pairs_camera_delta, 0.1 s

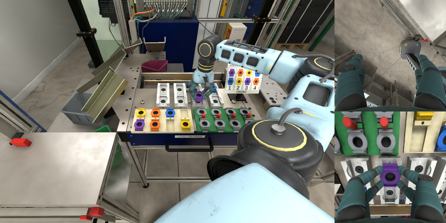R 150 -80 660, -1 67 74, -100 0 -1, 27, tips 19 -21 130, 19 22 131, -19 22 131, -19 -22 131. L -530 174 -81, 0 67 74, 74 -50 45, 112, tips 19 66 131, 19 -66 131, -19 -66 131, -19 66 131. Base. Head -42 48. Camera 504, 0 -67 -75

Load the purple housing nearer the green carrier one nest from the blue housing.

R: position x=+1 y=+2 z=+2 rotation rx=+0.2 ry=+0.1 rz=+0.0 grip=-15 thumb thumb_x=+0 thumb_y=+8 thumb_z=-2 index index_x=+0 index_y=-13 index_z=-4 middle middle_x=+0 middle_y=-13 middle_z=-4 ring ring_x=+0 ring_y=+14 ring_z=-4 | L: position x=+0 y=+0 z=+0 | head pan=+0.1 tilt=-0.1
